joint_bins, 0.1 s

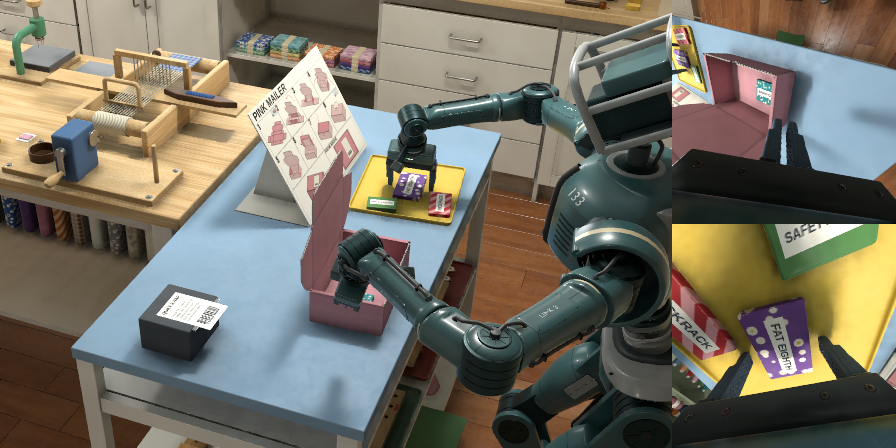R joints 75 60 -82 85 68 -91 115, 495 -436 19, 0 -27 -96, 100 1 0, 92. L joints 94 61 -90 103 111 -65 34, 486 198 146, 15 -51 -85, 11 86 -50, 8. Torso joints 381. Base. Camera 195 1510 1199, 20 -81 -56, -97 -26 3

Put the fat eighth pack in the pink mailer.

128 128 128 128 128 128 128 128 128 128 128 128 128 128 128 21 128 128 128 128
